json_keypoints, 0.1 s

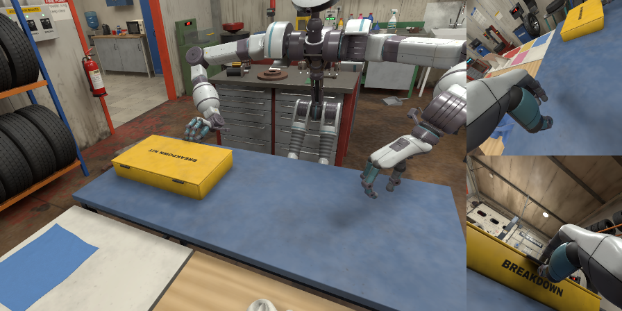R 628 -437 82, 93 -2 -38, 38 -2 93, 7, tips 22 42 153, 29 70 154, 6 70 154. L 822 365 155, 1 1 -100, -60 80 0, 40, tips 21 -28 153, 30 -88 155, 6 -88 155. Base. Camera 1564 294 668, -76 -41 -51, -44 89 -7
{"right": {"points": [516.9, -434.8, 127.6, 622.9, -436.7, 69.6, 633.2, -437.1, 94.9], "thumb": [21.5, 42.2, 153.3], "index": [29.3, 69.6, 154.2], "middle": [6.2, 70.4, 154.2]}, "left": {"points": [821.2, 363.9, 274.8, 804.2, 388.6, 154.8, 840.3, 340.8, 154.8], "thumb": [21.5, -27.7, 153.3], "index": [30.0, -88.1, 154.7], "middle": [5.9, -87.8, 154.8]}, "base": [0.0, 0.0, 0.000]}

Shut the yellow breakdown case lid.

{"right": {"points": [517.0, -434.8, 128.5, 622.5, -436.7, 69.8, 633.0, -437.1, 95.0], "thumb": [21.7, 43.2, 152.6], "index": [29.2, 69.6, 154.0], "middle": [6.0, 71.9, 154.0]}, "left": {"points": [821.1, 364.1, 274.2, 804.1, 388.7, 154.2, 840.1, 341.0, 154.2], "thumb": [21.7, -27.3, 153.3], "index": [30.0, -88.3, 154.7], "middle": [5.9, -87.9, 154.8]}}
